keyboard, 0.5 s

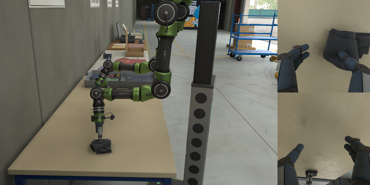R -248 628 1701, 10 97 -21, 90 0 43, 110, tips 0 -64 145, 12 63 147, -12 63 147. L -209 688 1257, -3 99 16, 19 17 -97, 78, tips 0 48 145, 12 -47 147, -12 -47 147. Base. Camera 1556, 1 32 95, 100 -2 0

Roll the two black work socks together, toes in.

L> f13 w4 k15 l3 x2 thumb 0 -2 0
